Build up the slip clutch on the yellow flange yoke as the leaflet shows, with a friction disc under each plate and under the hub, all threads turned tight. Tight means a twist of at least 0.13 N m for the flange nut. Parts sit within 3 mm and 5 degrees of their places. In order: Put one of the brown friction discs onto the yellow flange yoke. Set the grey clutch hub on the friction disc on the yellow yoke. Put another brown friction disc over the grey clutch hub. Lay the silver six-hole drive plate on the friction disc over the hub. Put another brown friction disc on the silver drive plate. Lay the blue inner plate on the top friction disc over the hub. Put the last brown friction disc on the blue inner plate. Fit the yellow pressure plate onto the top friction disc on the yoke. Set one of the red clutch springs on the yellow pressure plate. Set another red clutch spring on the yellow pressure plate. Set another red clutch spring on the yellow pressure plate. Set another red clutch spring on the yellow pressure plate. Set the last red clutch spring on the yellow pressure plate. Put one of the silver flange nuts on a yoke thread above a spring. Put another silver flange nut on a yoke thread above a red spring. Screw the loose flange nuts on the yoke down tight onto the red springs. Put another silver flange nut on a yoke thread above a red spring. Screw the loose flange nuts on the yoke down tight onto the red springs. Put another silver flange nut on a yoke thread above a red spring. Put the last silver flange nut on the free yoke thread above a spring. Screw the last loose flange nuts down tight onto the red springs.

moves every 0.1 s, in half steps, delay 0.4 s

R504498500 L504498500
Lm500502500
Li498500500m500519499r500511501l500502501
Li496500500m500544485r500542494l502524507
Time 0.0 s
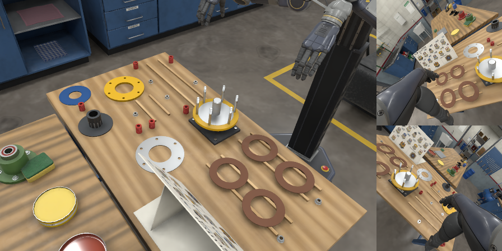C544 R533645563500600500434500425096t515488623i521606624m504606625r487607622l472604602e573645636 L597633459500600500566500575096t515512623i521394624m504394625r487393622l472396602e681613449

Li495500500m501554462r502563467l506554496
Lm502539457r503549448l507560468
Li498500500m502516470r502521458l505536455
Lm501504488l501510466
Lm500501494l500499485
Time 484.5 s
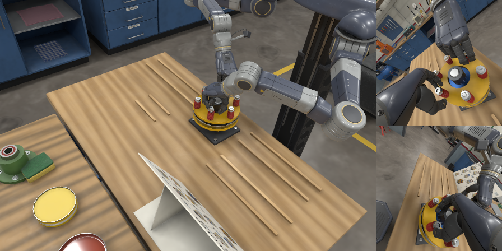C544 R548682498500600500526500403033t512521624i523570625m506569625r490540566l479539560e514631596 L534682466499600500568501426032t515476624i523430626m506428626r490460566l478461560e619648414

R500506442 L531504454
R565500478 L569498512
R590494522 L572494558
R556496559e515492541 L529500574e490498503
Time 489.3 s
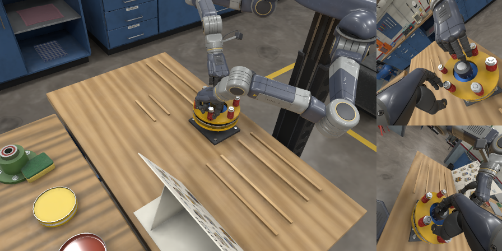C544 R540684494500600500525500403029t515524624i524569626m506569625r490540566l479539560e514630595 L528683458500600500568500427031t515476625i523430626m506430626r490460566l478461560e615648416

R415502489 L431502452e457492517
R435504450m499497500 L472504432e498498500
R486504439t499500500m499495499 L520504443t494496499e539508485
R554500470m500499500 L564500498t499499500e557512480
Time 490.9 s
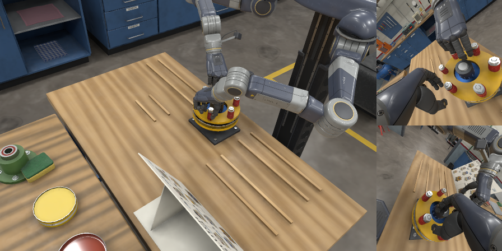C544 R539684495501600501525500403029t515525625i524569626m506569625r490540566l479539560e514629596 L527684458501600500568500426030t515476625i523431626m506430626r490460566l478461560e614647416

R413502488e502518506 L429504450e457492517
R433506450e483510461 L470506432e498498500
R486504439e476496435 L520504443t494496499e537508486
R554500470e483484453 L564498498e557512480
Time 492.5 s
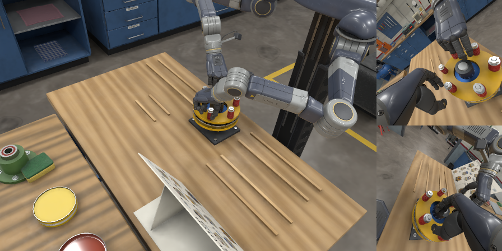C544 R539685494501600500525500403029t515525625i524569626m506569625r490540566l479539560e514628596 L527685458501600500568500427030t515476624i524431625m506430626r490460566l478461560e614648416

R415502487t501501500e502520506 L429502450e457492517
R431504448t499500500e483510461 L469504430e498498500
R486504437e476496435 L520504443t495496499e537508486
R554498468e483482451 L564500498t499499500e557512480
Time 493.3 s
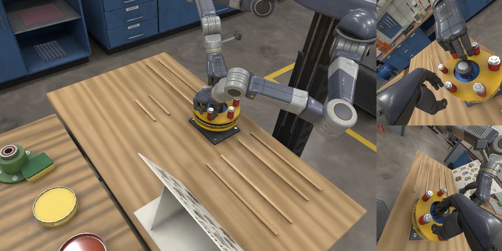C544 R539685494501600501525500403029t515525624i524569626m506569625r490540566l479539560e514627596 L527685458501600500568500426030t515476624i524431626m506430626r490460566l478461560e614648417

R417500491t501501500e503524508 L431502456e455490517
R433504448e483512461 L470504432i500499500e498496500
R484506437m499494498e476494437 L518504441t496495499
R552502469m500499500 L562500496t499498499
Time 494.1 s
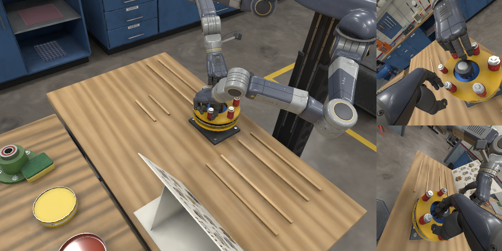C544 R539685495501600501525500403029t516525624i524569626m506569625r490540566l479539560e514626596 L527685458501600500568500427030t515476624i524431625m507431625r490460566l478461560e614648417

R419500493t500501500 L431500460i500501500e455490517
R452504471 L475504459i500499500
R510504473m498493498 L523504486t497495500
R531500488i499496499m499499499 L536500504
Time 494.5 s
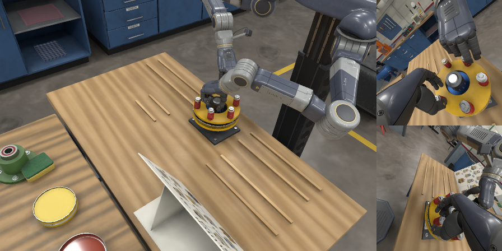C544 R547684504499600500525500403030t515524624i524569626m507570626r490540566l479539560e516623602 L531684470500600500568500426030t515475624i524431625m506430625r490460566l478461560e615649416

hold
R508496503
Ri500501500
hold
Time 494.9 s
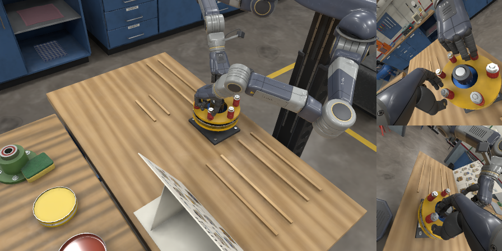C544 R542685499501600500525500403029t515524624i524569626m506569625r490540566l479539560e516625600 L527685463501600500568500426031t515476624i524431625m507430625r490460566l478461560e613648417

hold
R502500498 L502500500
L502498500
R502500500
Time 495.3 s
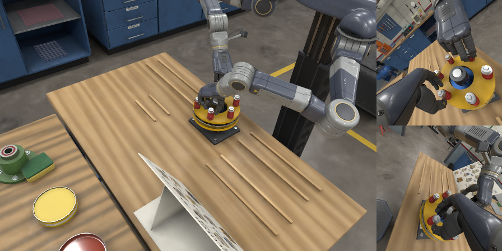C544 R544684500500600500525500403029t515524624i523569625m506569625r490540566l479539560e515624599 L529684464500600500567500426030t515475625i524431625m507430625r490460566l478461560e615649416

hold
hold
hold
R504486502e500490502 L502488502
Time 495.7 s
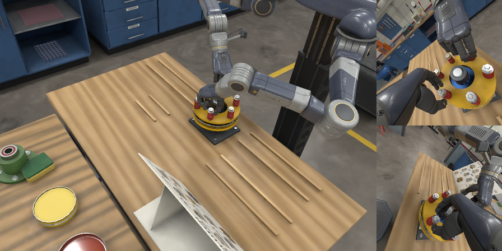C544 R543684499500600500525500403030t515524624i524569625m506569625r490540566l479539560e515625599 L529684464501600500568500426030t515475625i524431625m507430625r490460566l478461560e615649416

R504474504500498500500e502484502 L504476502500500502500
R504470504500492500500e502488500 L504470504500496502500
R502472504500488500500 L504472504500490500500
R502482502500484500500 L502482502500488500500
R502494500500480500500 L502494500500486500500
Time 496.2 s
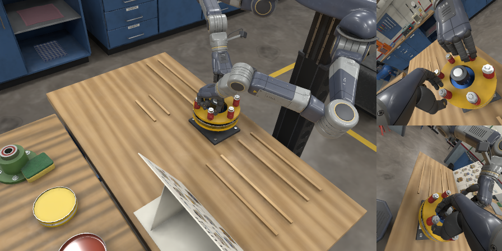C544 R543683499500600500525500403030t515524624i524569625m506569625r490540566l479539560e515624599 L529684464501600500568500426030t515475625i524431625m507430625r490460566l478461560e614648416

R502500500500478500500 L502498500500486500500
R500500500500478500500 L502498500500486502500e510492495
R502498500500480500500 L502500500500486502500
R502498500500480500500 L502500500500486500500
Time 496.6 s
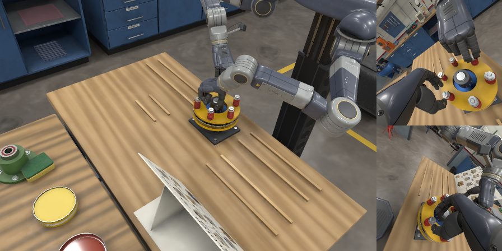C544 R543678500500600500533500406030t515524624i524569625m506569625r490540566l479539560e516623599 L529678464500600500572500430030t515475625i524431625m507430625r490460566l478461560e615646415

R504500502500480500500 L502500502500486500500
R502500502500480500500 L502498500500484500500
R502500500500478500500 L502498500500484500500
R502498500500478500500 L502498500500486500500
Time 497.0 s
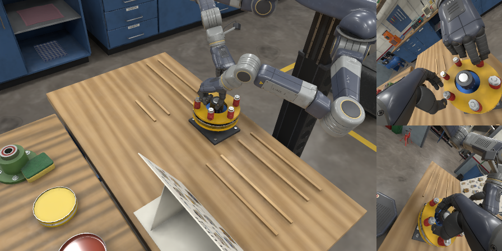C544 R543678500500600500546500411030t515524624i524569625m506569625r490540566l479539560e515627597 L529678464499600500578501438030t515475625i524431625m507430625r490460566l478461560e617645415

R502498500500480500500e495504486 L502500500500486500500
R502500502500480500500 L502500502500486500500
R500500502500480500500 L502498502500486500500
R502498500500480500500 L502498502500486500500
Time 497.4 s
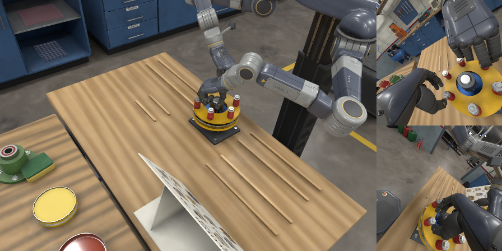C544 R543678500500600500562500421030t515524624i524569625m506569625r490540566l479539560e514631594 L529678464499600500586501448030t515475625i524431625m507430625r490460566l478461560e618644414

R502498500500484500500 L502500500500490500500
R502500502500490500500 L502500500500492500500
R502500502500494500500
hold
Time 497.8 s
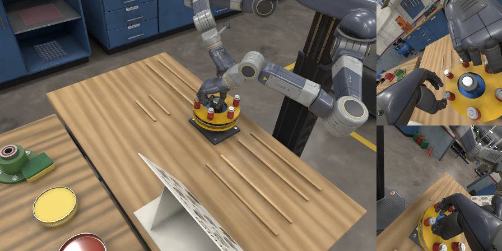C544 R543678500500600500572500430030t515524624i524569625m506569625r490540566l479539560e513632591 L529678464500600500590501457030t515475625i524431625m507430625r490460566l478461560e618643414

L502498502
hold
hold
hold
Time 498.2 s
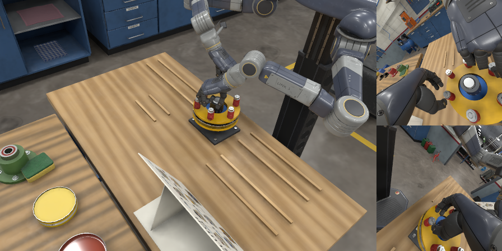C544 R543678500500600500579500439030t515524624i524569625m506569625r490540566l479539560e512633589 L529678464500600500593500464030t515475625i524431625m507430625r490460566l478461560e618643414

R504498502 L504498502
R504498504 L504498504
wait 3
Lt500501500i500498500m499501499
Lt500509501i499489502m499509494
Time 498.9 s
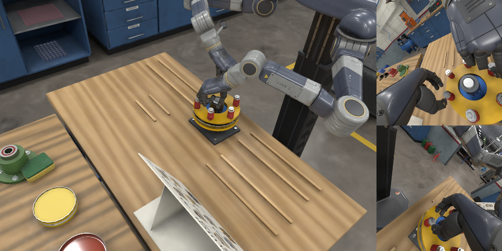C544 R543678500500600500579500439030t515524624i524569625m506569625r490540566l479539560e512633589 L529678464500600500593500464030t515475625i524431625m507430625r490460566l478461560e618643414

Lt500522502i497477502m498522478
Lt500530499i496471499m499522464
Lt500527497i494477496m502514460
Li494488497m501504474
Li496495498
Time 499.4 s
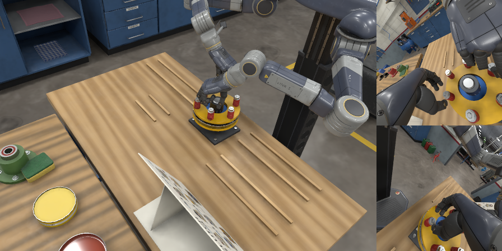C544 R543678500500600500579500439030t515524624i524569625m506569625r490540566l479539560e512633589 L529678464500600500593500464036t515481625i523423627m505437621r490460566l478461560e618643414

Lm500500496
Lm500500498
hold
hold
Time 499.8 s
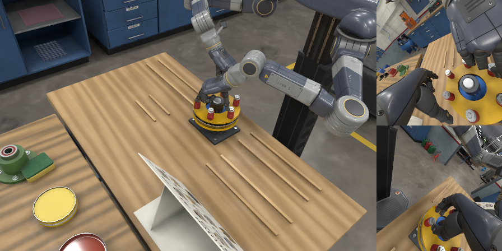C544 R543678500500600500579500439030t515524624i524569625m506569625r490540566l479539560e512633589 L529678464500600500593500464069t515510624i517396624m506456578r490460566l478461560e618643414

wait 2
Rt500497500i500504501m500498499
Rt500488502i498514503m499486490
Rt500475501i496526501m499479474
Rt500470498i495529497m500478458
Rt500476497i494520496m501489464
Ri498510497m501499482
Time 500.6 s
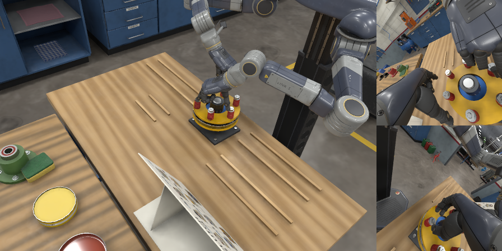C544 R543678500500600500579500439032t515523625i523572626m506567624r490540566l479539560e512633589 L529678464500600500593500464071t515512623i515396624m506456574r490460566l478461560e618643414

Ri497503499m501499494
Rm500500497
hold
hold
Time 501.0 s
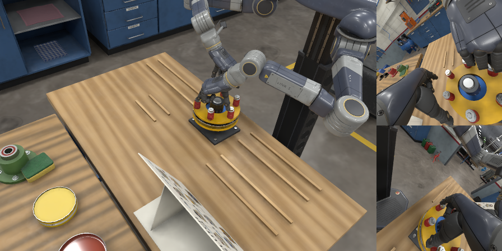C544 R543678500500600500579500439069t515490624i517604624m506543579r490540566l479539560e512633589 L529678464500600500593500464071t515512623i515396624m506456574r490460566l478461560e618643414

Rm500500499
hold
Rt500502501i500499500 Lt500497501i500501500
Rt500514502i500491502 Lt500486502i500509501
Rt500516501i500489501 Lt500484501i499512500
Rt501512501i500485501 Lt500488500
Ri500488500 Lt500491499i500504498
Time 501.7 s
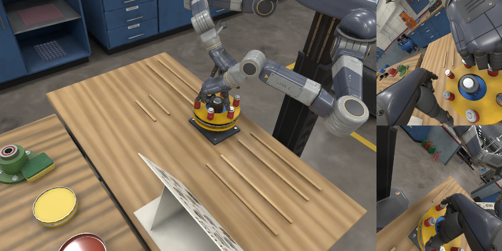C544 R543678500500600500579500439071t515488623i515605624m506544574r490540566l479539560e512633589 L529678464500600500593500464071t515512623i515396624m506456574r490460566l478461560e618643414

Rt500501498i500488500 Lt500487500i500508500
Rt500501498i500489500 Lt500486500i500513500
Rt500507499i500488500 Lt500488500i500512500
Rt500511500i500489500 Lt500491500i500511500
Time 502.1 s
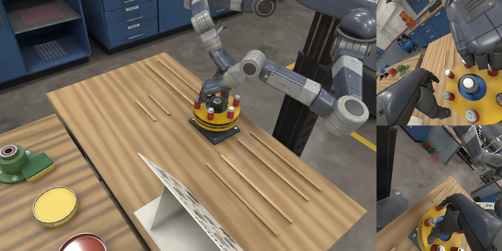C544 R543678500500600500579500439050t515502626i515592625m506544574r490540566l479539560e512633589 L529678464500600500593500464049t515497624i515410626m506456574r490460566l478461560e618643414

Rt500511500i500495500 Lt501498500i501505500
Rt500511500i500496500 Lt501485496i502518496m500500498r500499498l501499498
Rt500510500 Lt500498500i500504500m500500501r500499500l501500500
Rt500503500i500492499r500500499 Lt500492499i500509499m500500499l500500499
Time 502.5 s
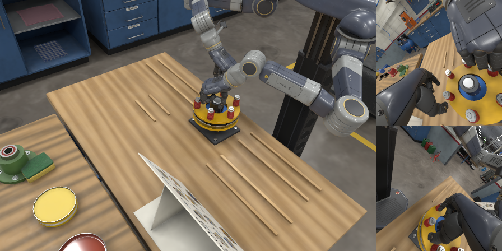C544 R543678500500600500579500439039t515506625i515577626m506544574r490540566l479539560e512633589 L529678464500600500593500464028t515482624i515422625m506456574r490460566l478461560e618643414

Rt501515497i502481495m500500497r500500497l500500498 Lt501482495i502518494m500500497r500500498l500500498
Rt500503499i500497499m501500500r499500500l501500500 Lt500503501i500496501m500500501r500500501l500500501
Rt499500500i499507501m500500501r500500501l500500501 Lm500500502
Lt499513503i498486503
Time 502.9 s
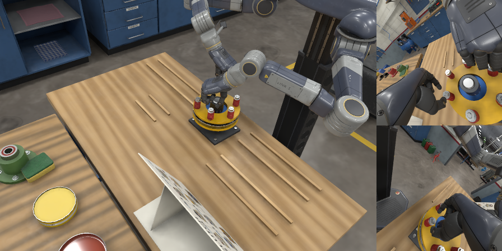C544 R543678500500600500579500439021t515520625i515570626m506543574r490540566l479539560e512633589 L529678464500600500593500464010t516471623i516436624m506456573r490459565l479461559e618643414

hold
hold
hold
hold
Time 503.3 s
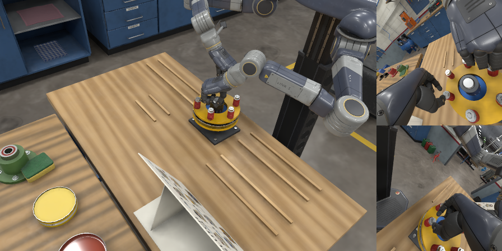C544 R543678500500600500579500439012t516527624i516564624m507543574r490540566l479539559e512633589 L529678464500600500593500464010t515470624i516435625m506457574r490460566l479461559e618643414

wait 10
R502504502 L502502502
R502510502 L502510502
R502516500 L502518502e502504500
R502520500e500506500 L502520500
R502522502 L502520500
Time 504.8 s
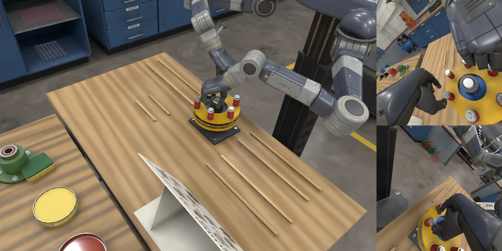C544 R543678500500600500579500439016t515524624i515569625m506543574r490540566l479539560e512633589 L529678464500600500593500464017t515476624i515431625m506456574r490459566l479461560e618643414

R502520502 L502518500
R502512500 L502512500
hold
L502500502
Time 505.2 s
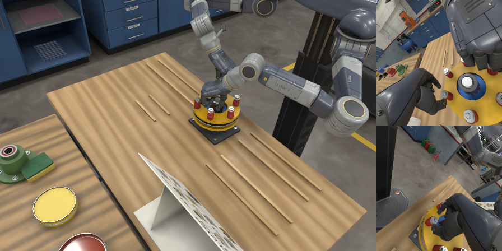C544 R543681500501600500579500439016t515524624i515569625m506543574r490540566l479539560e512635589 L529682464500600500593500464017t515476624i515431625m506456574r490459566l479461560e619644414

hold
hold
Lt500499500
Rt500505500i500496500 Lt500495500i500504500
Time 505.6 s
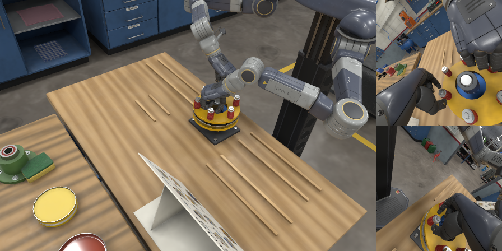C544 R543684500500600500579500439016t515524624i515569625m506543574r490540566l479539560e513636589 L529684464500600500593500464017t515476624i515431625m506456574r490459566l479461560e619646414

L502498500
Ri500496500 L502500498t500495500i500504500
Rt500504500i500496500 Lt500496500i500504500
Ri500496500 Lt500496500i500504500
Rt500503500i500496500 L502498502t500496500i500504500
Rt500504500i500496500 Lt500496500i500499500
Rt500499500i500499500 Lt500500499i500501500
